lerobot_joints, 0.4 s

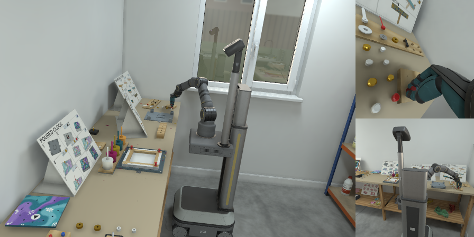R joints 69 38 12 80 -13 26 8, 354 -502 852, -1 0 -100, 50 -86 0, 5, tips 13 28 104, 18 46 106, 3 46 106. Torso joints 447. Base. Camera 227 1973 1625, 2 -94 -34, -99 -6 9
{"j1.pos": 69.0, "j2.pos": 38.0, "j3.pos": 11.5, "j4.pos": 80.1, "j5.pos": -13.5, "j6.pos": 26.0, "j7.pos": 7.7, "grip.pos": 6, "thumb_x.pos": 12.6, "thumb_y.pos": 28.1, "thumb_z.pos": 104.5, "index_x.pos": 18.0, "index_y.pos": 45.5, "index_z.pos": 106.5, "middle_x.pos": 3.0, "middle_y.pos": 45.6, "middle_z.pos": 106.1, "t1.pos": 446.6, "forward.pos": 0.0, "left.pos": 0.0, "turn_left.pos": 0.0}

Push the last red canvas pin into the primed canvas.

{"j1.pos": 69.0, "j2.pos": 38.0, "j3.pos": 11.5, "j4.pos": 80.1, "j5.pos": -13.5, "j6.pos": 26.0, "j7.pos": 7.7, "grip.pos": 0, "thumb_x.pos": 13.6, "thumb_y.pos": 37.8, "thumb_z.pos": 101.8, "index_x.pos": 17.4, "index_y.pos": 42.0, "index_z.pos": 103.6, "middle_x.pos": 3.9, "middle_y.pos": 43.0, "middle_z.pos": 104.6, "t1.pos": 446.6, "forward.pos": 0.1, "left.pos": -0.2, "turn_left.pos": 0.0}
